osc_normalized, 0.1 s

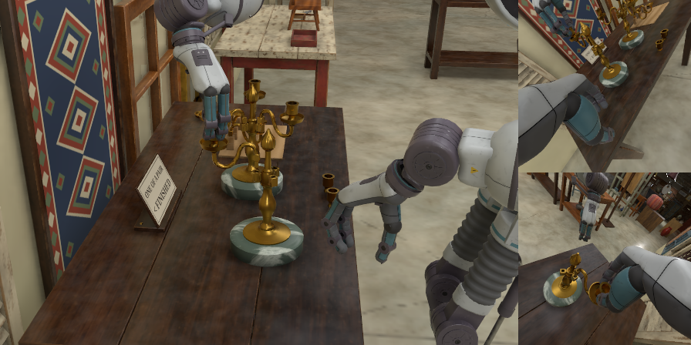R 621 226 274, -1 -5 -100, -48 88 -4, 16, tips 23 37 153, 29 78 155, 5 69 154. L 312 408 136, -1 0 -100, -88 47 1, 50, tips 21 -23 153, 30 -93 154, 6 -93 154. Camera 371 1400 741, 12 -90 -43, -99 -14 1

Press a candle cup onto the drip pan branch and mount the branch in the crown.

[0.000, 0.000, 0.000, 0.000, 0.000, 0.000, 0.98, 0.000, 0.000, 0.000, 0.000, 0.000, 0.000, 0.000, 0.000, 0.000, 0.000, 0.000, 0.000, 0.000, 0.000, 0.000, 0.16, 0.000, 0.000, 0.000, 0.000, 0.000, 0.000, 0.000, 0.000, 0.000]
